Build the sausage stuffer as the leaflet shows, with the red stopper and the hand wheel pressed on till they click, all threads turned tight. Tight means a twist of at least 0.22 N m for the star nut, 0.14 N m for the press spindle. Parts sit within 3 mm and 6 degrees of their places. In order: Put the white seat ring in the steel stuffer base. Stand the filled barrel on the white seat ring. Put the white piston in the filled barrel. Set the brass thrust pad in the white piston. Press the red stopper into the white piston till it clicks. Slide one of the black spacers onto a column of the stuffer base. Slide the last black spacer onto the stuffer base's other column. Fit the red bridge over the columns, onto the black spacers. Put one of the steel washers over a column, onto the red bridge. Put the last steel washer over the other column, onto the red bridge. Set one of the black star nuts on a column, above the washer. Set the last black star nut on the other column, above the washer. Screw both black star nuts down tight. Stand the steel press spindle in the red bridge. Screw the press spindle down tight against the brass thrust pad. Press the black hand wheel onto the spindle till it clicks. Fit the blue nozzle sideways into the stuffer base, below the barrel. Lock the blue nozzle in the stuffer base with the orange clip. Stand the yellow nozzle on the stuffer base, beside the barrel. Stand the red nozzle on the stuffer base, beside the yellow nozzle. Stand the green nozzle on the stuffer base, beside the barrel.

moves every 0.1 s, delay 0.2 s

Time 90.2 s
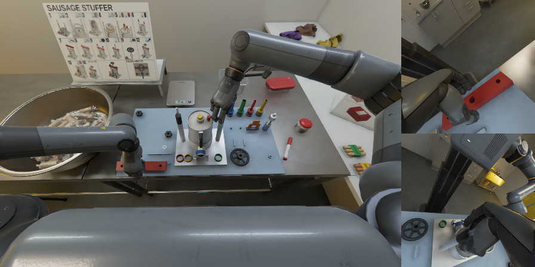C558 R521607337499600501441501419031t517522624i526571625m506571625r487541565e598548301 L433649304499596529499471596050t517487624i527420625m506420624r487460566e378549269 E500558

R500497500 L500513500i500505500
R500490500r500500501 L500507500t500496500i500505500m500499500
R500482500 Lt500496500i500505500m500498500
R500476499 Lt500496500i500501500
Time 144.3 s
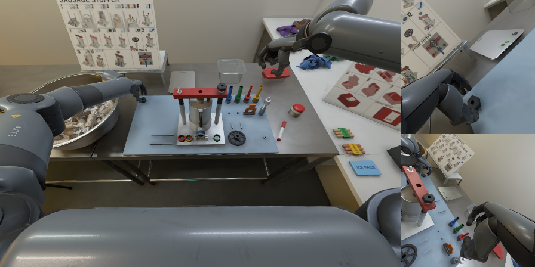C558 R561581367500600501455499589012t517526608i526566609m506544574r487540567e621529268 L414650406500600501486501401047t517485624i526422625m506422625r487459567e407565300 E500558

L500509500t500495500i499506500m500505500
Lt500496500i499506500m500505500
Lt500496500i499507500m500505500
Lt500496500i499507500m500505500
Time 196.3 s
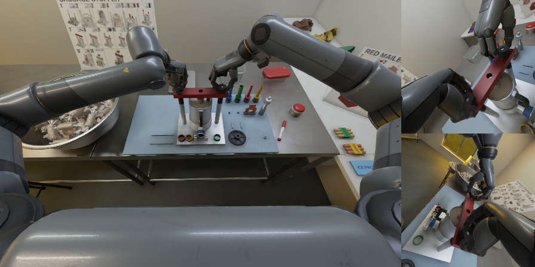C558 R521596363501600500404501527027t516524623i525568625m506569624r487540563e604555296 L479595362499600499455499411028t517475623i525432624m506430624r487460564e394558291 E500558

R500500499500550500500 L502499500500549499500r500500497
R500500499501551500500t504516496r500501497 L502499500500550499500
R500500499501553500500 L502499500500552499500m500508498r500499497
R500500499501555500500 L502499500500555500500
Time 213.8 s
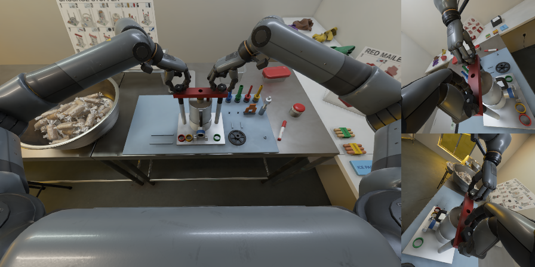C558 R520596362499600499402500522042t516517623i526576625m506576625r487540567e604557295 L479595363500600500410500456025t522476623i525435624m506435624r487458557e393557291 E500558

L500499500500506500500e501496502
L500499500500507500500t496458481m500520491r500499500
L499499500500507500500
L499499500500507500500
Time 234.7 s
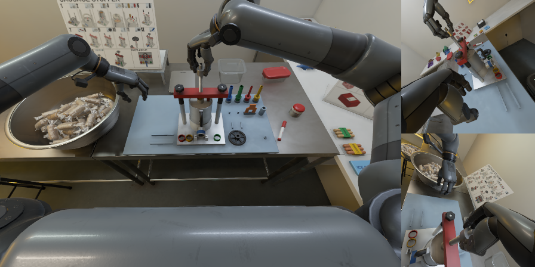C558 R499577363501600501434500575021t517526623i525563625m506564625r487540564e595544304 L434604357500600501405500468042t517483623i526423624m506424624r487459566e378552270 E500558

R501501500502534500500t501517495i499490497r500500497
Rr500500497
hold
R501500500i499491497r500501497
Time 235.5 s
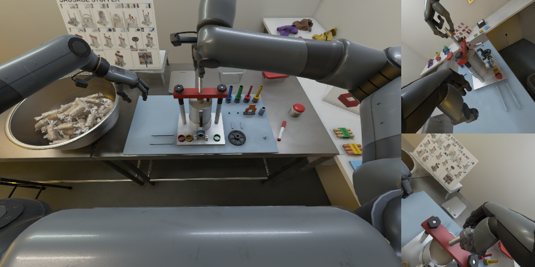C558 R499577363500600501492499600022t517525623i525564625m506564625r487541558e587544308 L434604357500600501405500468042t517483623i526423624m506424624r487459566e378552270 E500558

R500500499500469499500t499498500i500501500m500501500 L500500500
R502500499499448500500t500498500i500502500m500502500
R503500499499444500500t500495500i501507500m500506499r500500501e528500484
R502499499499444500500t500496500m500507499r500500504
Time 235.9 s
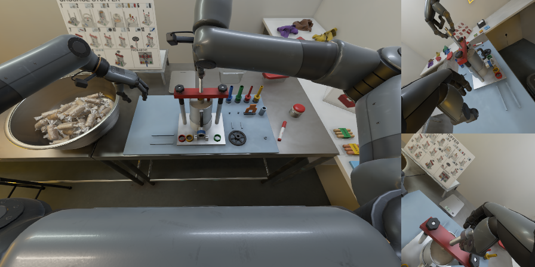C558 R499578363502600501468500595027t516523623i525566625m506567626r487540560e591545306 L434604357500600501405500468042t517483623i526423624m506424624r487459566e379552270 E500558

R499498500500445500500t501499500i500505500m500504499r500500505
R498499500499446501500i500502500m500501500r500500505
R498500500499446501500t501503500i500498500m500498500
R500499500499445500500t500505500i499495500m500495500r500500502
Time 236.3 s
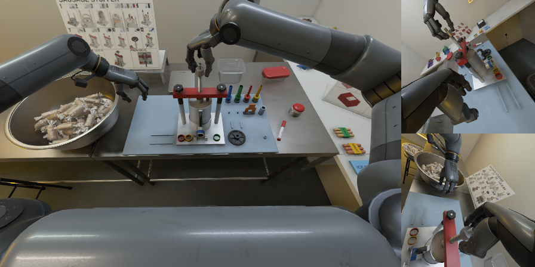C558 R499577363502600501409501542036t517520623i526573625m506573624r487540565e594545304 L434603357500600501405500468042t517483623i526423624m506424624r487459566e378552270 E500558

R501498500499444500500i499495500m500495500
R499498500499444500500t500504500i499494500m500495500
R498499500499446500500t500503500i499494500m500495500
R498499499500480500500t500499500i499494500m500495500e480496507
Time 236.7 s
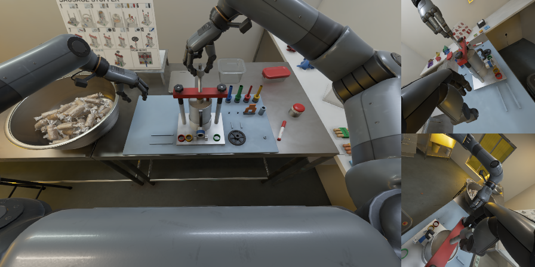C558 R499577363501600501407501464026t517525623i525567625m506568625r487540567e579547311 L434603357500600501405500468042t517483623i526423624m506424624r487459566e378552270 E500558

R499500500500524499500i500499500m500495500
R502500499501550499500m500495500
R503500499501556501500m500495500e546497480
R501501499501557501500t501504500i500496499m500498499
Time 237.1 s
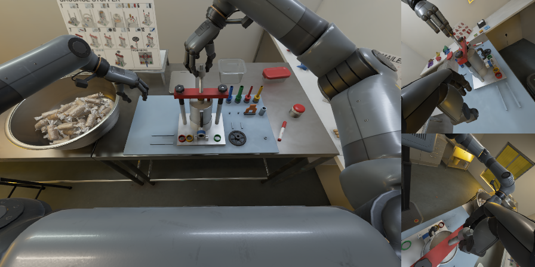C558 R499578363502600501403502477025t516522624i525565625m506562625r487540567e583548310 L434604357500600501405500468042t517483623i526423624m506424624r487459566e379552270 E500558

R501501500501555501500t501510498i499492498m500494497r500500498
R501502501501554500500t501517496i499490497m500490495r500500497 L499500501
R502501501501554501500t502519495i499490497m500489495
R502501500501555501500r500500497 L502500500
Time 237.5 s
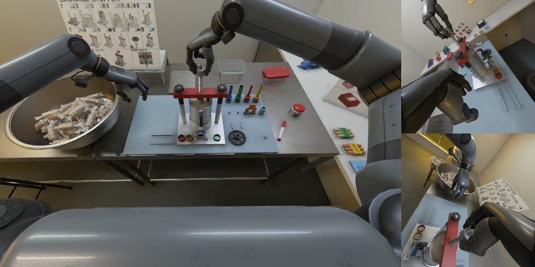C558 R499578363502600501416501555022t517524623i525563625m506563625r487540565e595544304 L434604357500600501405500468042t517483623i526423624m506424624r487459566e379552270 E500558

R502501500501556500500t502517496r500500497
R501500500501557500500t501508499i500495499m500495498r500500499
R501500500502557500500t500499500i500499500m500499500r500500502
R501500499502528499500t500499500i500501500m500501500e482495509
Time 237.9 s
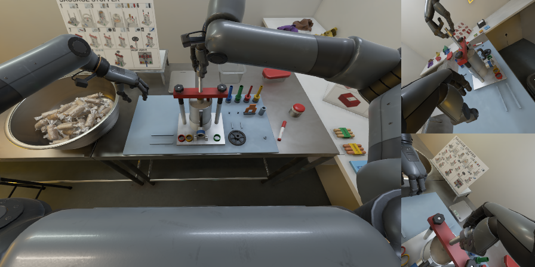C558 R499578363500600500482500598022t517525623i525563625m506564625r487540562e589542307 L434604357500600501405500468042t517483623i526423624m506424624r487459566e378552270 E500558

R501500498501484499500t500498500i500501500m500501500
R501500498499454499500t500498500i500502500m500502500 L501499499
R502500499499445499500t500496500i500503500m500502500 L502498499
R501500499499445500500i501508499m500507499r500500501e521501487 Le500500499
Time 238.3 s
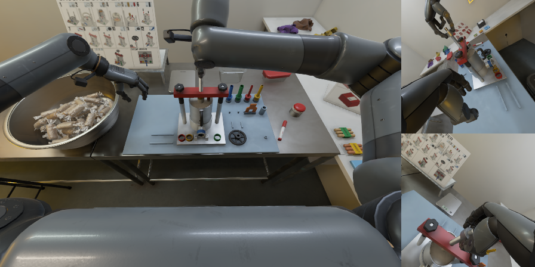C558 R499577363501600501476500597027t516523623i525566625m506566626r487540564e590541307 L434603357500600501405500468042t517483623i526423624m506424624r487459566e379552270 E500558

R499499499499447500500t500499500i501507499m500507499r500500502
R499499500500448500500t500501500m500504499
R499500500499448500500i500501500
R500499501499448500500t500505500i500496500m500495500r500500501
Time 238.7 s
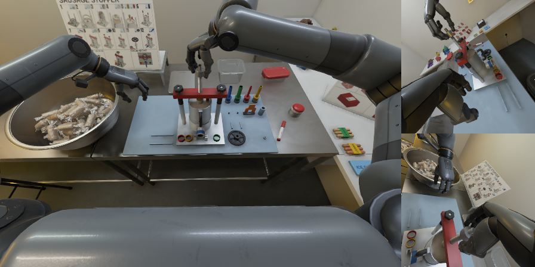C558 R499578363502600501414501551036t516520623i526574624m506573625r487540566e595543304 L434604357500600501405500468042t517483623i526423624m506424624r487459566e378553270 E500558

R501499501499446500500t500505500
R500499500499444500500t500505500i500496500m500495500
R499499499499443500500t500504500i500496500m500495500
R498499499500457500500t500499500i500496500m500495500
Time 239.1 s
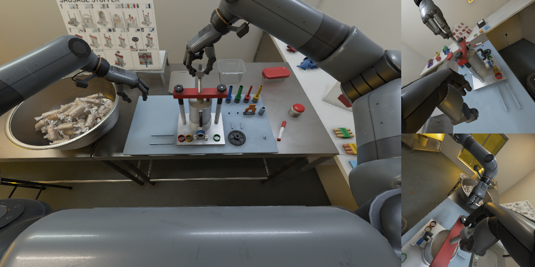C558 R499578363501600501401501486028t516525623i526570624m506569625r487540567e587546308 L434604357500600501405500468042t517483623i526423624m506424624r487459566e378553270 E500558

R498500500500499500500i500496500m500495500e498496501
R499500500500537499500i500496500m500494500
R502500499501553499500i500496500m500495500
R502500497501552500500i500495500m500494500
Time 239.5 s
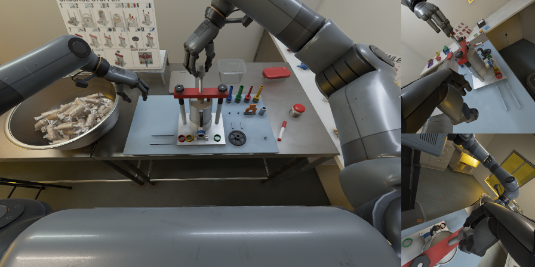C558 R499578363501600501406501466025t516522624i525565625m506562625r487540567e581545311 L434604357500600501405500468042t517483623i526423624m506424624r487459566e379553269 E500558

R501500498501538501500t501506499i500498499m500497498
R501501500500525501500t502513498i500496499m500491496r500500498
R501502501500519500500t502519496i500494498m500488494r500500497
R502501500500517500500t502519495m500488494
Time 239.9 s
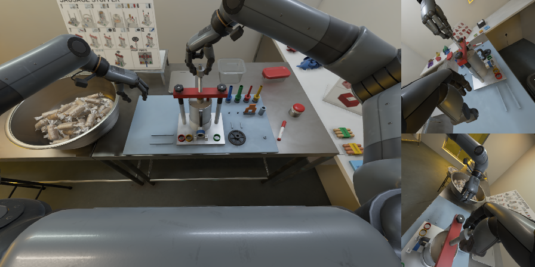C558 R499578363500600501403500523023t516523624i525563624m506563626r487540566e593544306 L434604357500600501405500468042t517483623i526423624m506424624r487459566e379553270 E500558

R502501500501517500500r500500497
R501501500501517500500i500493498m500487494r500500497e507493495
R501501500500526499500r500500497 Le500498500
R501501501500540499500m500486494r500500497e501505500
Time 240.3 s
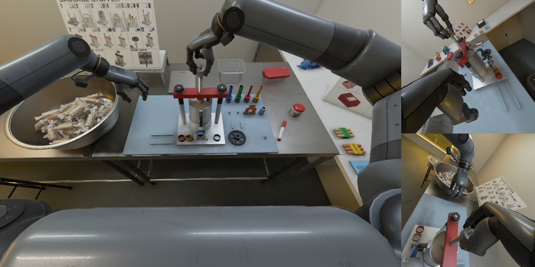C558 R499578363500600501411500546021t517525623i525563624m506563625r487540562e595542303 L434604357500600501405500468042t517483623i526423624m506424624r487459566e378553270 E500558

R501501500501549500500
R501501500501554500500r500501497
R501501500502546500500
R501500499502525500500
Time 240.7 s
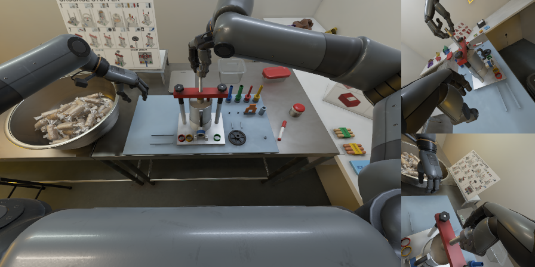C558 R499578363501600500458500591021t517525623i525563624m506563625r487541559e593543305 L434603357500600501405500468042t517483623i526423624m506424624r487459566e378552270 E500558

R501500499t501517496r500501499
hold
hold
R501501499500523500500t500509498i500496499m500492497
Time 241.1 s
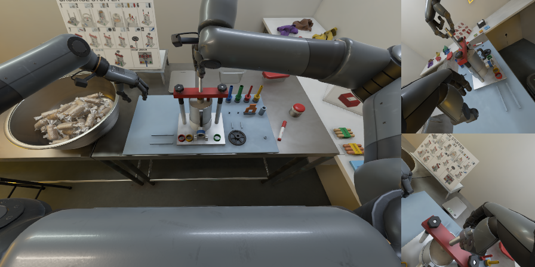C558 R499578363500600502479498598021t517525623i525563624m506563625r487542557e590543307 L434603357500600501405500468042t517483623i526423624m506424624r487459566e378552270 E500558

R502500499500538500500t500501500i500499500m500499500
R501500499500509499500t500499500i500501500m500501500
R501501499500469499500t500498500i500501500m500501500
R502501498499449500500t500498500i500502500m500502500e532502483
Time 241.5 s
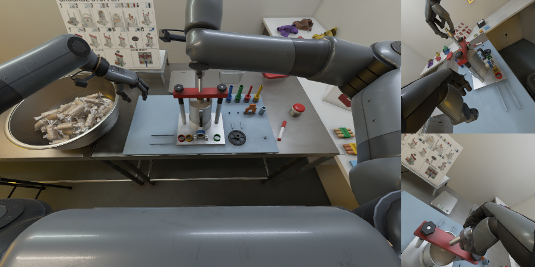C558 R499578363501600501504499600024t516524623i525564625m506565626r487542557e586543309 L434604357500600501405500468042t517483623i526423624m506424624r487459566e379552269 E500558

R503500498499444500500t500498500i500503500
R501499499499444500500t500496500i501507500m500508499r500499503
R499500499499445500500t500498500i501506499m500508498r500498506 L498501500
R498499500500446500500t501500500r500498506
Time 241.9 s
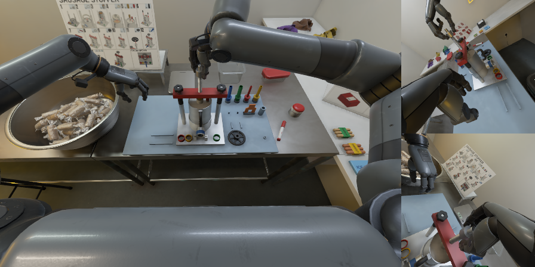C558 R499579363501600501433500574031t517521623i526570625m506569626r487542558e594544304 L434604357500600501405500468042t517483623i526423624m506424624r487459566e377552270 E500558

R499499500499446500500t500503500i500498500m500497499r500499507
R500498500499445500500t500506500
R501498500499444500500i500496500m500496500
R500499500499444500500t500504500i500495500m500496500
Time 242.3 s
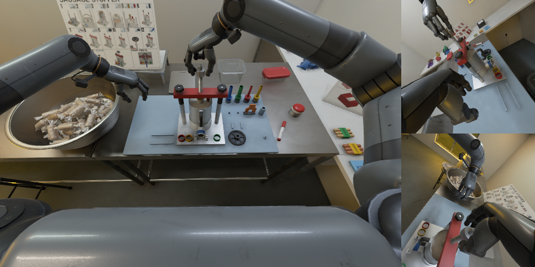C558 R499579363502600502400502504031t517523623i526571625m506571624r487540566e589547307 L434604357500600501405500468042t517483623i526423624m506424624r487459566e378552270 E500558

R499500499499446500500t500504500i500495500m500496500
R498500499499480500500t500501500i500495500m500496500e480495507
R499500499500525499500t500499500i500497500m500499500
R501500499501550499500t500507498i500498499m500499499r500500499
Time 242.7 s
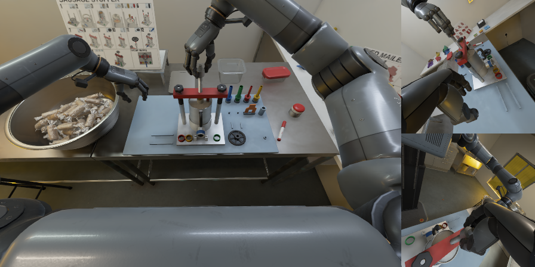C558 R499579363500600501417500445025t517524624i525566625m506566624r487540567e575547313 L434604357500600501405500468042t517483623i526423624m506424624r487459566e379552269 E500558

R503501498501556500500t501515496i500495498m500496498r500500497
R501501499501555501500t503521495i499492498m500493498
R499501501501553501500t503517496i499490498r500500497
R499501501501552501500i499490497m500492497r500500497
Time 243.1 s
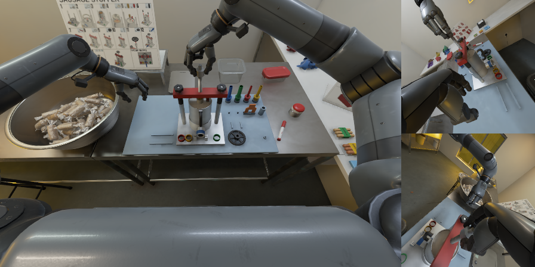C558 R499578363501600501402501518022t516528623i525567625m506567624r487540564e591546306 L434603357500600501405500468042t517483623i526423624m506424624r487459566e378552270 E500558

R500501501501551500500r500500497e505502497
R501501501501552500500r500500497
R501501501501555500500r500500497
R500501501501556500500t502509498i500495499m500496499r500500499
